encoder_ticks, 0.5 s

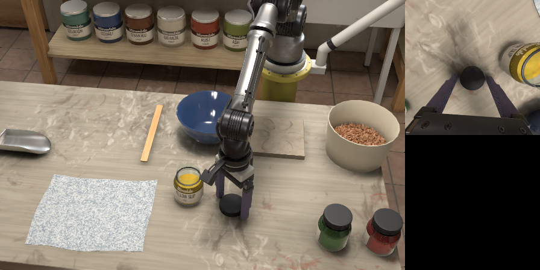R joints 11 41 21 60 0 58 -149, 549 -111 15, 0 0 -100, -67 -74 0, 71. Camera 1243 -90 881, -72 -9 -69, -12 99 0
2178,2514,2286,2728,2049,2711,351,71

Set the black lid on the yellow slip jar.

2178,2508,2280,2727,2049,2725,351,43
